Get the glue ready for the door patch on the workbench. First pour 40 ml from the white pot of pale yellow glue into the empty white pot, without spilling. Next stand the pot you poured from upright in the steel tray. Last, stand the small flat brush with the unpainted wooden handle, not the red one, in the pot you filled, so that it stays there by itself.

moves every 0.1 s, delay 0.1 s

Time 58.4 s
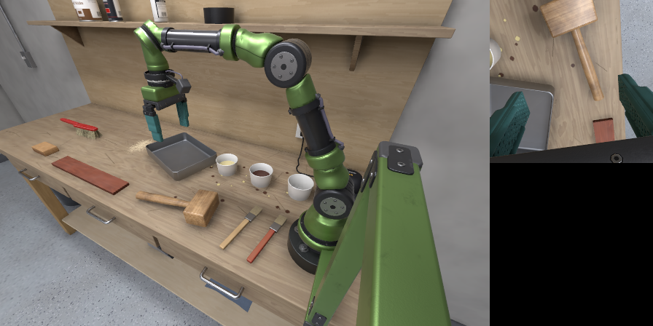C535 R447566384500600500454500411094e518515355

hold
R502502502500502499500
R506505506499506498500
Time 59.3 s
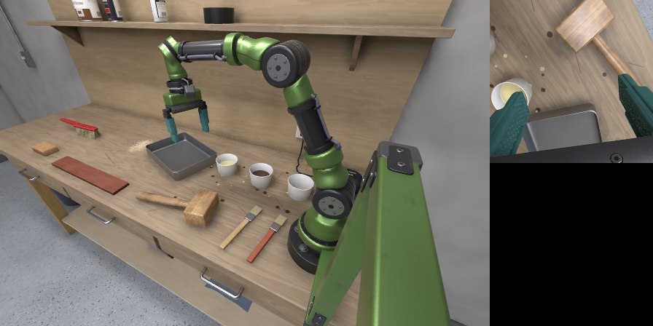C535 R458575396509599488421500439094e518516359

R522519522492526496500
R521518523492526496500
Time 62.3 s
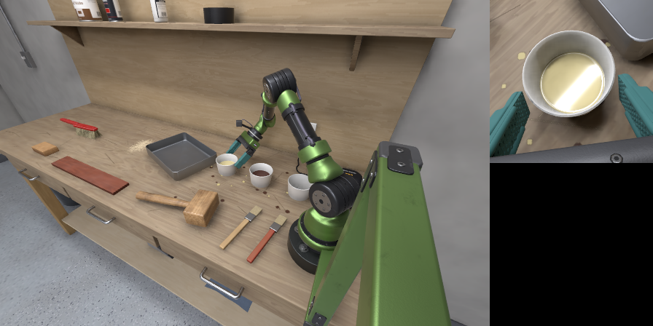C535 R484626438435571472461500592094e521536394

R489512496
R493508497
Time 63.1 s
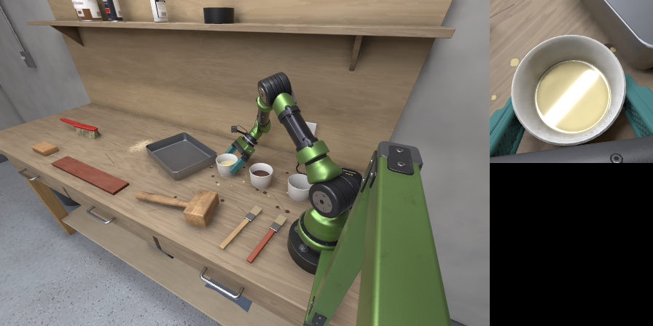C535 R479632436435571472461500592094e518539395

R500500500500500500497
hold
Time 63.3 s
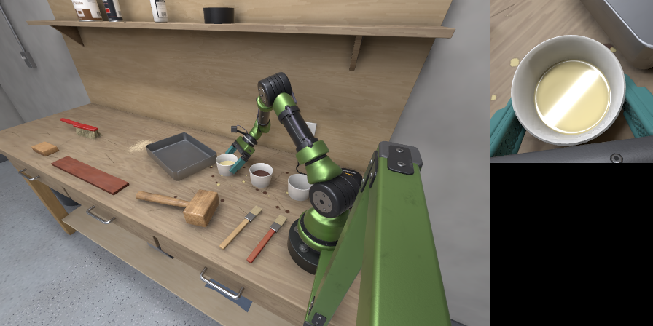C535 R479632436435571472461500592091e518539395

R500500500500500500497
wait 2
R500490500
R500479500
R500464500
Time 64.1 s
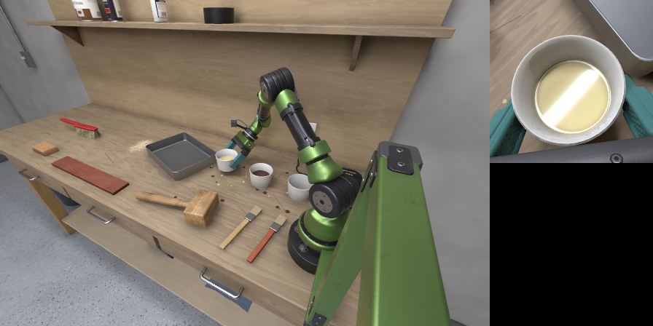C535 R479623436435571472461500592091e520534391

R519474493501489498500
R526487491501485497500
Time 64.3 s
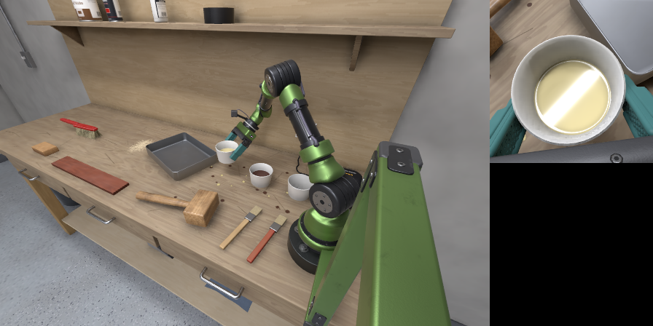C535 R481613435437571470458500591091e522529387

R529494489502482497500
R530498488502481497500
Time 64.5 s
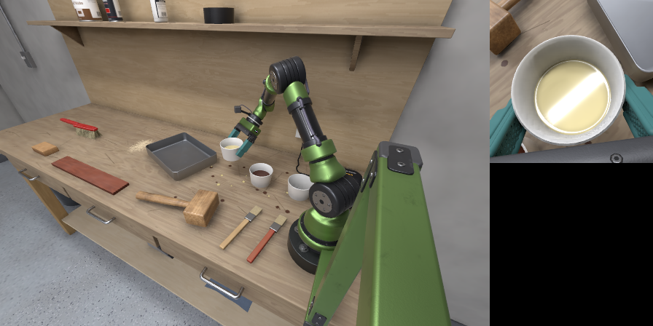C535 R487610433442573464448500585091e525528387

R531498489502481497500
R531498490503482497500
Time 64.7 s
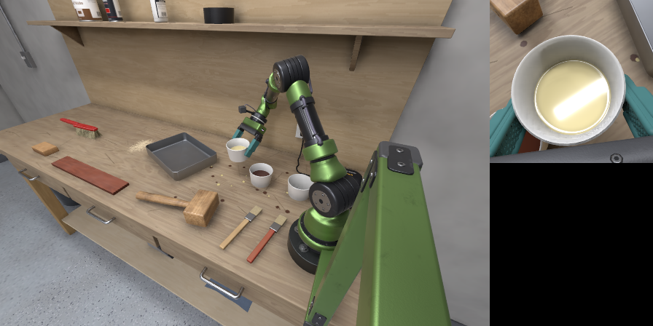C535 R494610430449575458436500577091e527527388

R531498490503482498500
R530498489503482498500
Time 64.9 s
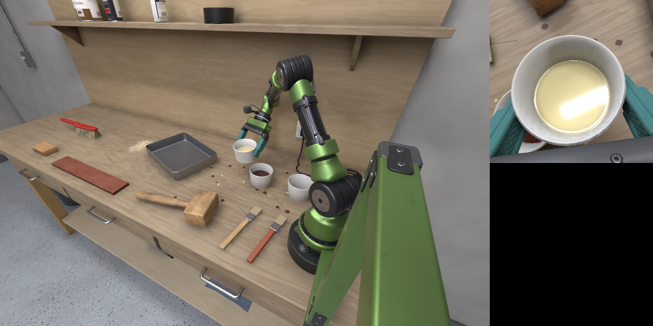C535 R501609428457577453426500567091e529526388

R530498490504482497500
R530499490504482497500
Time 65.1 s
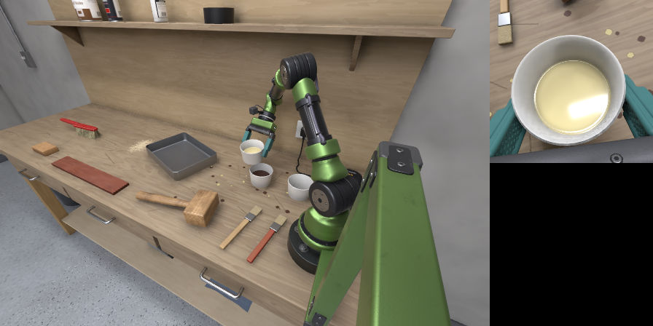C535 R507609426465579450417499556091e531525387

R530500491505482497500
R528500492505483498500
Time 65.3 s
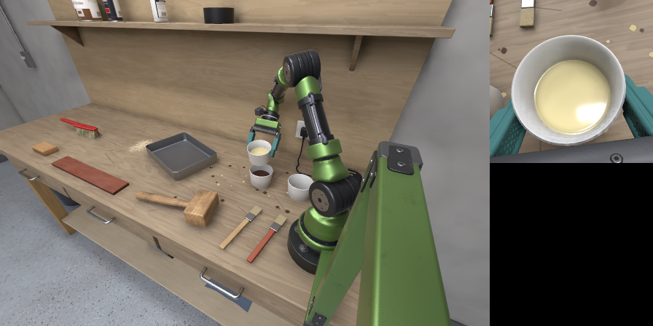C535 R514609423474582448410500544091e532523386

R525500493505485498500
R524500494506486498500
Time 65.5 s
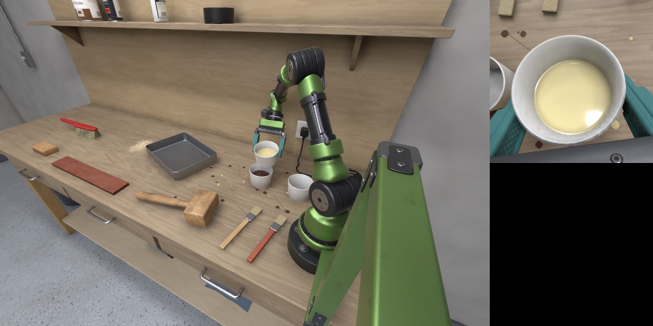C535 R521609422483584449405500531091e534522384

R523500495507487498500
R522501495507487499500
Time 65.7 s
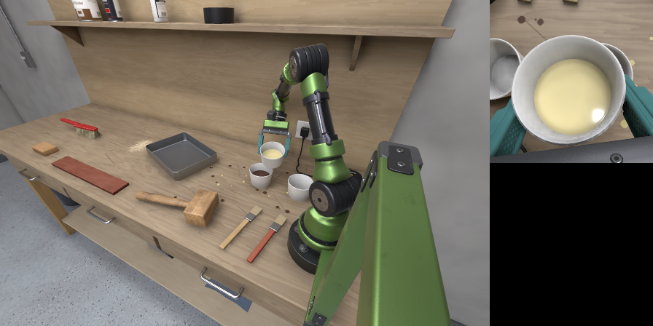C535 R526609420489587451402500521091e535520381

R522502495507487499500
R522502495508487499500
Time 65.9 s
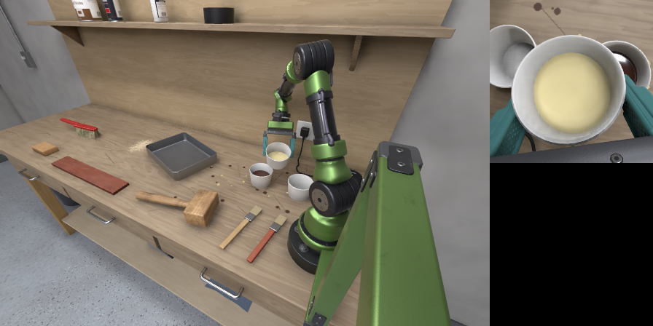C535 R531609419495589456401500511091e536518378

R521501495508487500500
R521501495508487501500
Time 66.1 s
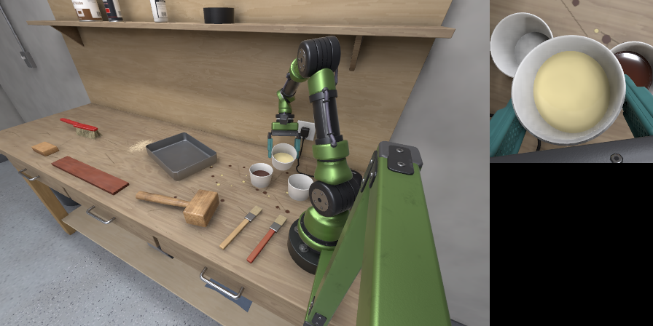C535 R536610418500592461400500501091e538515374

R520501496507487501500
R517501497506489500500
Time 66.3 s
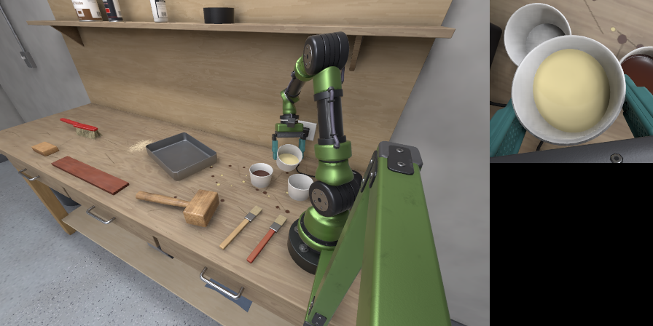C535 R541610417503594467400499490091e540513371

R513500497505492500500
R507500498503496500500
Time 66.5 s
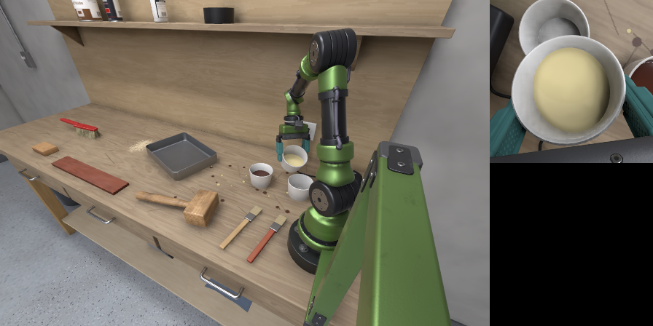C535 R544610416505596472402500482091e542512368

hold
hold
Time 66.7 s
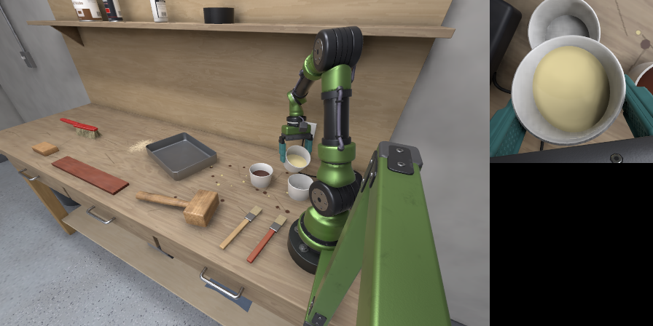C535 R546611416506597475402500478091e543511366

hold
R500499500502500501500
R500498500505500502500
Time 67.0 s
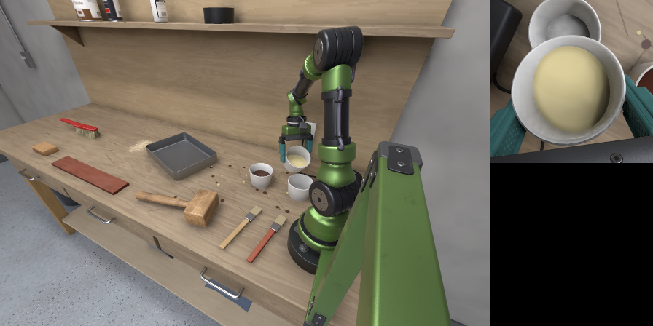C535 R546611416506597475402500478091e543511366

R500498500509500502500
R500498500511500502500
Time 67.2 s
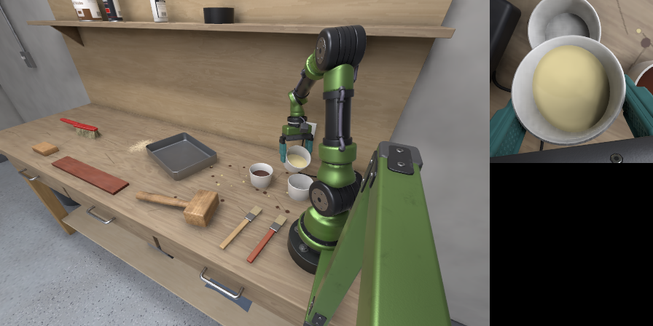C535 R546610416505598479402500478091e544510364

R500498500511500502500
R500498500510500502500
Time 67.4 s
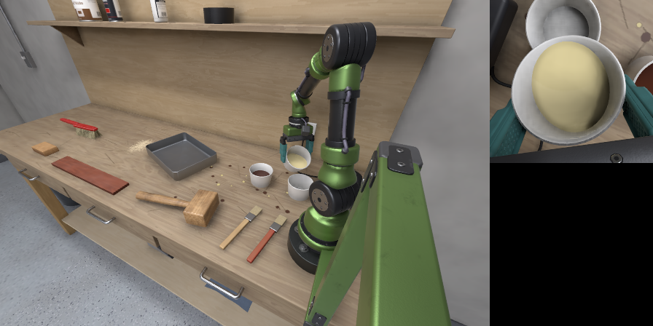C535 R546610416503599485402500478091e546509359

R500499499508500502500
R500499499506500502500
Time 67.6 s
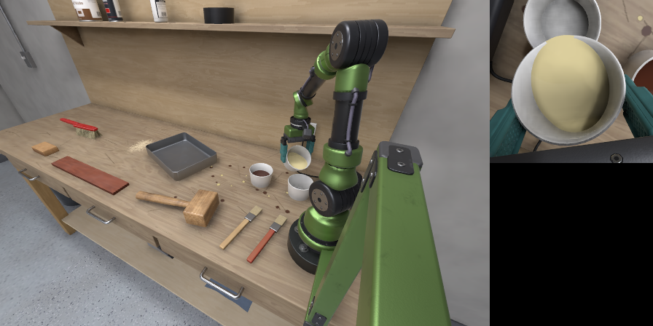C535 R546610416501600495402500478091e548508354

R500499500505500502500
R500499500505500501500
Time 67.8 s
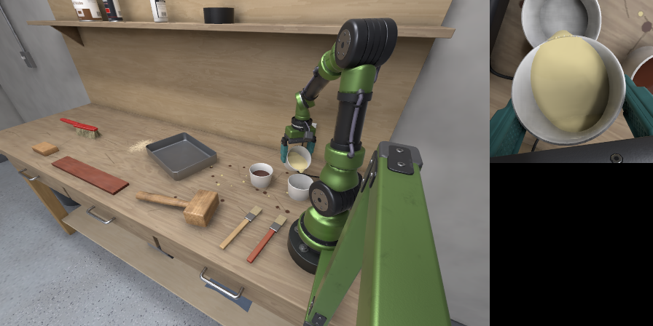C535 R546610415500600500402500478091e549507352

R501499499505500501500
R500499499505500501500
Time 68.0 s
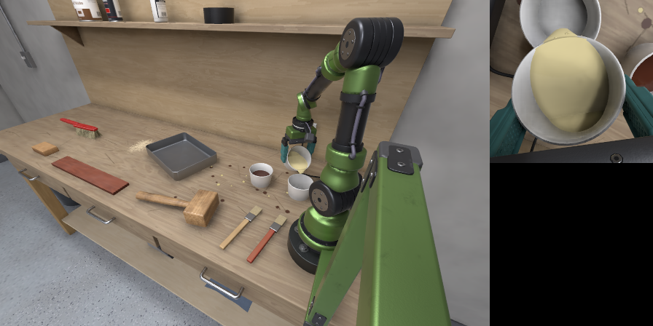C535 R546609415499600504402500478091e550507350

R500499499505500501500
R500499499506500501500
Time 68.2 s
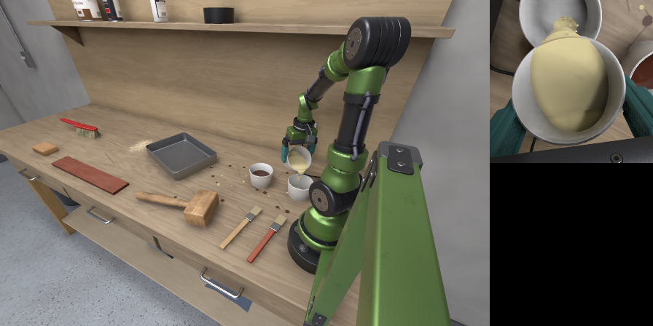C535 R546609415498600508402500478091e551507347

R500500499506500501500
R500499499505500501500
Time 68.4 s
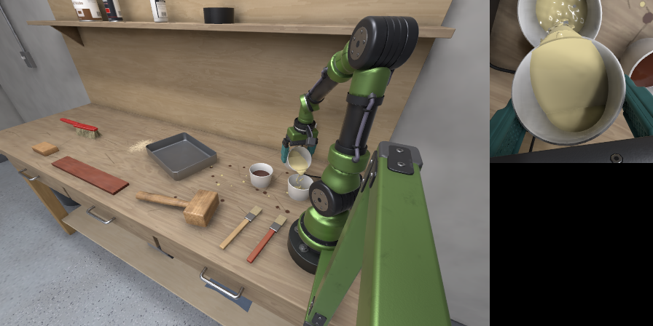C535 R546609415497599513402500478091e552507345

R500499499504500501500
R501500500503500501500
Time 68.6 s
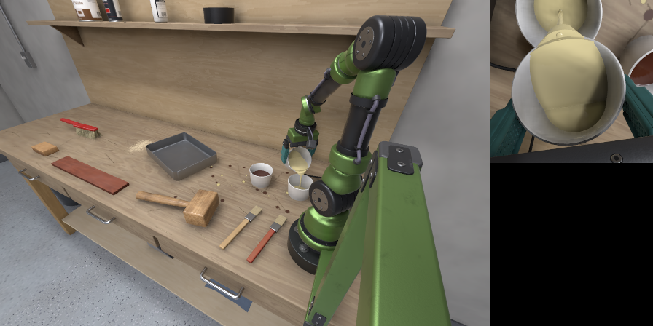C535 R546609415496599517402500478091e553507342

R501500500
hold
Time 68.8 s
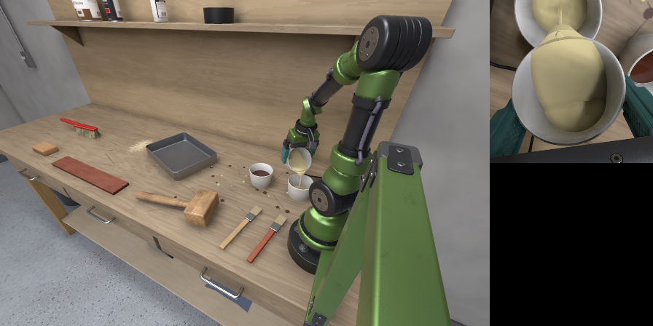C535 R547609415496598519402500478091e554507341

hold
hold
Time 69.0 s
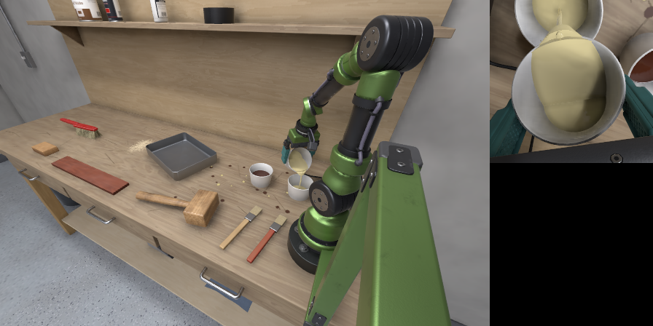C535 R547609415496598519402500478091e554507341

hold
hold
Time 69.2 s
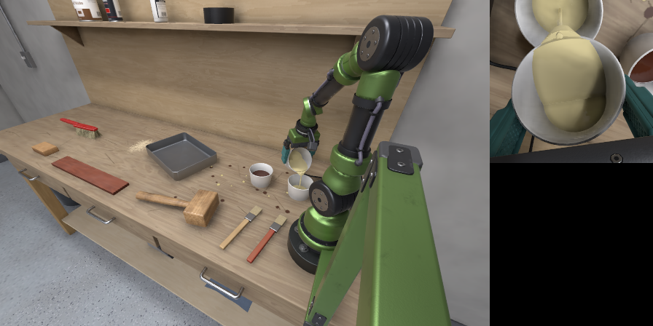C535 R547609415496598519402500478091e554507341

hold
R500500501496500499500
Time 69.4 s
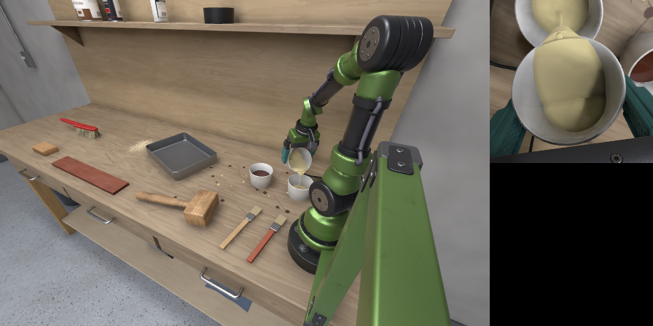C535 R547609415496598519402500478091e554507341

R499500501492500498500
R499500502489500498500
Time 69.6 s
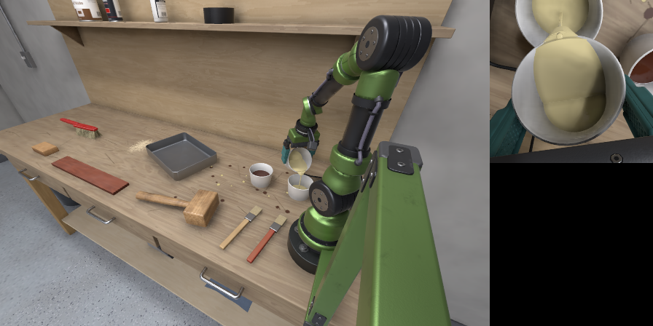C535 R547609415496598517402500478091e553507342

R499501502487500497500
R500501501486500497500
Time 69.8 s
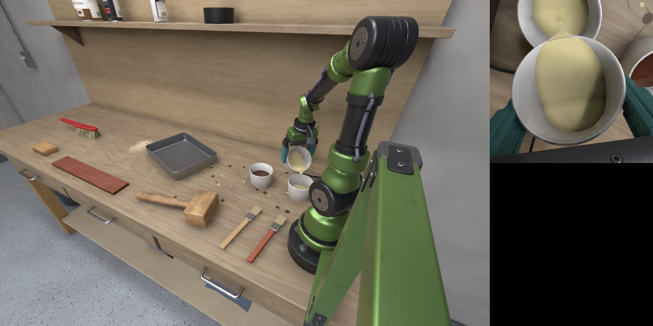C535 R546609415498600509402500478091e551507347

R500501501485500497500
R497501502486501497500
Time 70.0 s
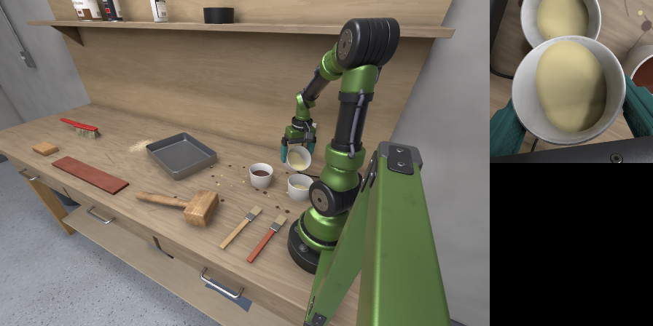C535 R546610415500600500402500478091e548508353

R492501502486502497500
R482500504486506497500
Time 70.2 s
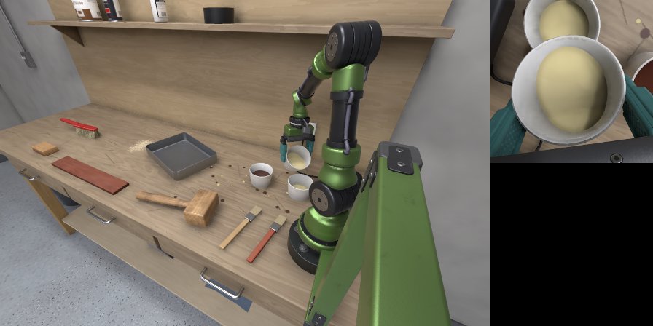C535 R546610416502599489402500478091e545509359

R472500506487510498500
R467499507488512499500
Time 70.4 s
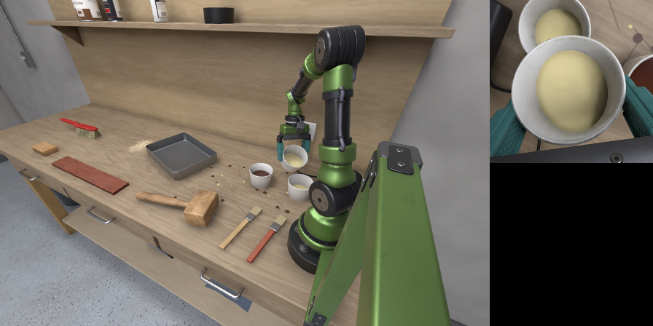C535 R542610417504597475401500483091e542511366

R466498507487513499500
R466498507487512500500
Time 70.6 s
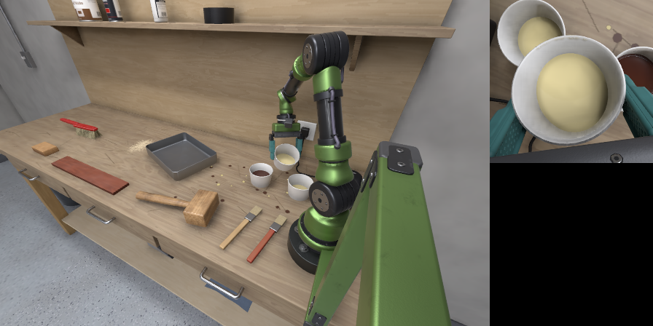C535 R535610418502594466400500492091e538514372

R465499507488512500500
R464499507488513501500
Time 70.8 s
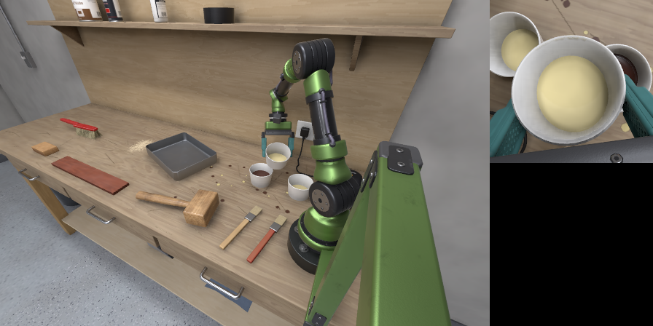C535 R527609420499590456400500502091e534518378

R463499508489514502500
R461499510490515502500
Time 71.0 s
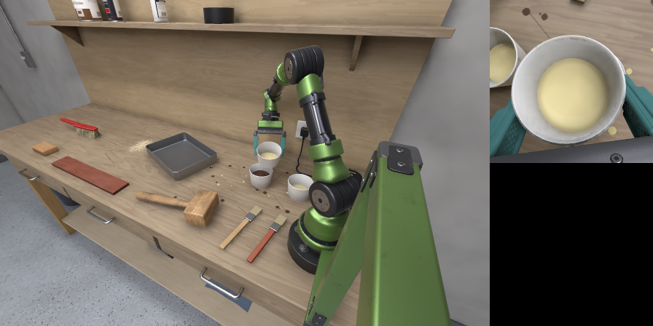C535 R521609421496587450400500509091e531522383

R460499511491516502500
R459500511494516503500
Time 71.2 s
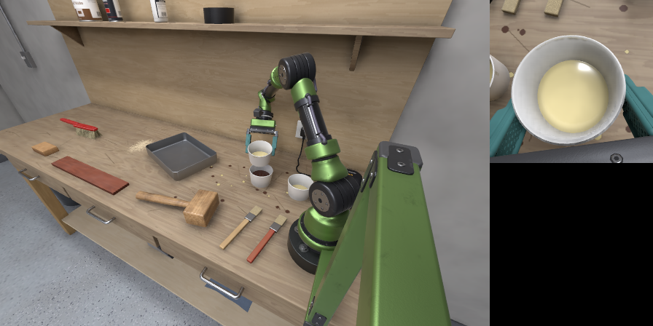C535 R510609424487581443403500523091e529527388

R458501511496517503500
R458502512497518502500
